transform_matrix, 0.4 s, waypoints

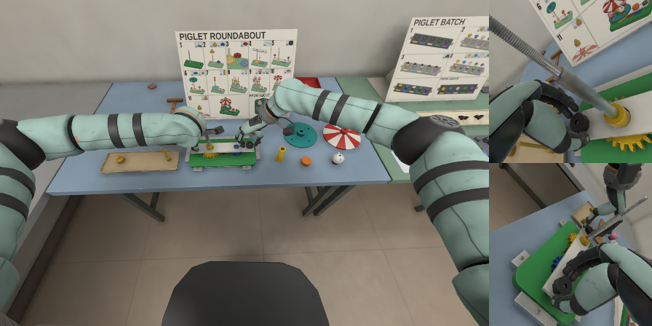R 549 -9 56, 0 0 -100, -4 100 0, 30, tips 13 18 104, 20 61 105, 6 61 105. L 538 180 58, 1 0 -100, -84 -54 -1, 30, tips 13 -18 104, 20 -61 105, 6 -61 105. Base. Head 1 46. Camera 171 2 518, 54 1 -84, 2 -100 0
right matrix: -0.999 -0.041 -0.002 0.549 -0.041 0.999 0.005 -0.009 0.002 0.005 -1.000 0.056; gripper: 0.030; thumb: 0.013 0.018 0.104; index: 0.020 0.061 0.105; middle: 0.006 0.061 0.105
left matrix: 0.539 -0.842 0.008 0.538 -0.842 -0.539 0.001 0.180 0.003 -0.007 -1.000 0.058; gripper: 0.030; thumb: 0.013 -0.018 0.104; index: 0.020 -0.061 0.105; middle: 0.006 -0.061 0.105
base: 0.000 0.000 0.000
head: 0.017 0.803

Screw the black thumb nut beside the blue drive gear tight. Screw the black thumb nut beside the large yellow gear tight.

right matrix: -0.999 -0.040 -0.002 0.549 -0.040 0.999 0.004 -0.009 0.002 0.004 -1.000 0.056
left matrix: 0.538 -0.843 0.007 0.538 -0.843 -0.538 0.001 0.180 0.003 -0.007 -1.000 0.057; gripper: 0.031; thumb: 0.013 -0.018 0.105; index: 0.020 -0.060 0.105
